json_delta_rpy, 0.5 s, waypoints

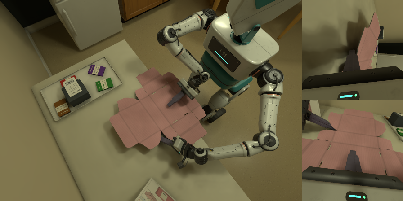R 469 12 799, 86 2 -52, 2 -100 -1, 0. L 642 141 796, 37 -76 -53, 23 -48 85, 0. Base. Camera 794 265 1808, -22 -31 -92, -83 56 1

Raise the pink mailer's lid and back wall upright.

{"right": {"position": {"x": -2.2, "y": -1.9, "z": -14.0}, "rotation": {"roll": -0.8, "pitch": 2.5, "yaw": 0.1}}, "left": {"position": {"x": -8.3, "y": 5.6, "z": 40.0}, "rotation": {"roll": -5.7, "pitch": 3.2, "yaw": -4.5}}, "base": {"forward": 0.4, "left": 0.0, "turn_left": 0.0}}
